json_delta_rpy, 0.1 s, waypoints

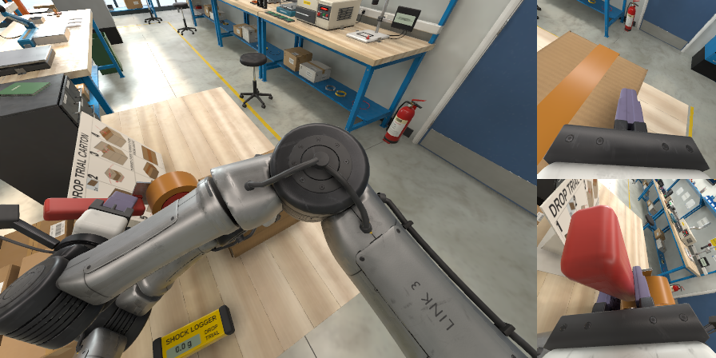R 487 212 310, 95 0 -32, 26 -60 76, 22. L 518 -103 216, 53 -72 -45, -79 -61 5, 0. Base. Head -12 50. Camera 236 -16 625, 63 -13 -77, -21 -98 0

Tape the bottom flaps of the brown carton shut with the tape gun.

{"right": {"position": {"x": -0.2, "y": -2.0, "z": -7.3}, "rotation": {"roll": -1.4, "pitch": -0.6, "yaw": -0.2}, "grip": 0.00}, "left": {"position": {"x": 0.4, "y": -0.7, "z": -5.8}, "rotation": {"roll": 0.5, "pitch": 0.3, "yaw": 0.2}}, "base": {"forward": 0.1, "left": -0.4, "turn_left": 0.0}, "head": {"pan": -0.1, "tilt": 0.0}}
